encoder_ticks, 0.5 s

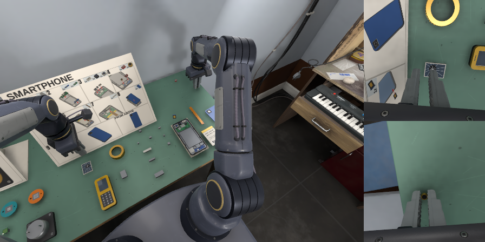R joints 14 47 -13 61 -10 65 -20, 572 -432 23, 0 0 -100, 0 100 0, 9. L joints -34 29 -25 103 -8 54 106, 441 138 88, 0 -1 -100, -100 0 0, 12. Torso joints 455. Base. Camera 36 -37 638, 50 -29 -82, -50 -87 0
2213,2588,1899,2737,1939,2786,1826,9,1660,2381,1759,3223,1952,2662,3259,12,455,0,0,2048

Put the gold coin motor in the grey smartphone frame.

2136,2422,1883,2939,1909,2766,1878,6,1660,2381,1759,3223,1952,2662,3259,12,455,0,0,2048
